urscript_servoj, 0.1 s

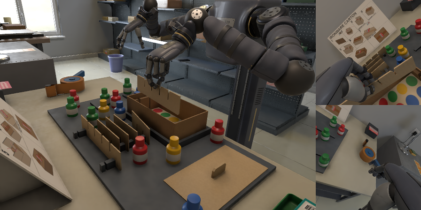R joints 56 58 -38 130 57 -98 54, 472 -246 191, 0 0 -100, 100 0 0, 96, tips 15 -12 123, 21 106 124, 4 106 125, -13 107 122, -28 104 102. L joints 55 51 -43 119 40 -91 53, 558 254 166, 12 2 -99, -99 -12 -12, 0, tips 15 -39 124, 23 -54 125, 6 -54 125, -10 -41 63, -22 -39 57. Torso joints 631. Base. Camera 824 847 386, -38 -83 -41, -91 41 3
servoj([0.9708, 1.0168, -0.6553, 2.2762, 1.0024, -1.7135, 0.9339]) # right
rq_move(0) # right
set_thumb([0.015, -0.012, 0.123]) # right
set_index([0.021, 0.106, 0.124]) # right
set_middle([0.004, 0.106, 0.125]) # right
set_ring([-0.013, 0.107, 0.122]) # right
set_little([-0.028, 0.104, 0.102]) # right
servoj([0.9513, 0.8970, -0.7454, 2.0699, 0.7053, -1.5903, 0.9240]) # left
rq_move(254) # left
set_thumb([0.015, -0.039, 0.124]) # left
set_index([0.023, -0.054, 0.125]) # left
set_middle([0.006, -0.054, 0.125]) # left
set_ring([-0.010, -0.041, 0.063]) # left
set_little([-0.022, -0.039, 0.057]) # left
set_torso([0.631])
set_base([0.000, 0.000, 0.0000])

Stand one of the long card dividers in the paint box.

servoj([0.9707, 1.0159, -0.6562, 2.2759, 1.0008, -1.7138, 0.9339]) # right
servoj([0.9180, 0.9176, -0.7370, 2.1203, 0.7207, -1.5938, 0.9483]) # left
rq_move(255) # left
set_thumb([0.015, -0.042, 0.123]) # left
set_index([0.023, -0.053, 0.125]) # left
set_middle([0.006, -0.053, 0.125]) # left
set_ring([-0.010, -0.040, 0.063]) # left
set_little([-0.021, -0.039, 0.057]) # left
set_base([0.000, 0.000, 0.0001])
